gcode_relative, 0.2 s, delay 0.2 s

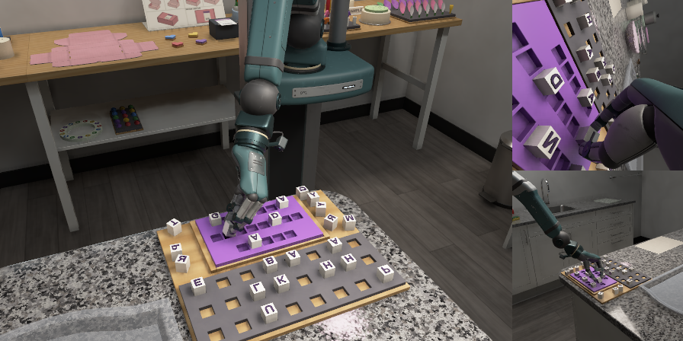R 535 -331 46, 2 -50 -86, 100 -1 3, 7, tips 15 31 124, 16 62 126, 6 44 69. Base. Camera 1143 -484 561, -80 26 -54, 31 95 0

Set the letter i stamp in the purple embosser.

G91 G1 X1.9 Y-3.3 Z-1.3 A2.7 B2.7 C-0.6 S0.0
